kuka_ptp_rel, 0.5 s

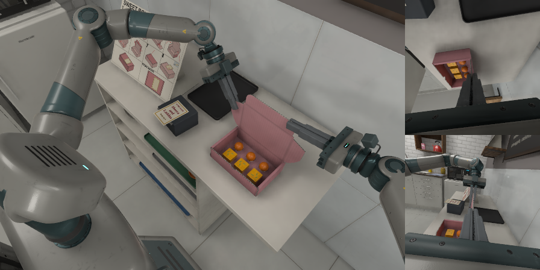R joints 103 52 -104 95 -2 48 93, 634 -106 237, 1 98 -17, 100 -1 0, 2. L joints 113 41 -109 94 -45 58 -50, 636 102 156, 0 -61 -79, 100 -1 0, 3. Torso joints 557. Camera 128 -266 819, 41 43 -80, 72 -69 0

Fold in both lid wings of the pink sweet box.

R: PTP_REL {A1 -1.46, A2 1.98, A3 2.21, A4 3.48, A5 -1.78, A6 -3.50, A7 -9.15}
R: GRIP(0.0)
L: PTP_REL {A1 0.08, A2 0.04, A3 0.00, A4 0.13, A5 -0.01, A6 -0.02, A7 0.11}
L: GRIP(0.0)
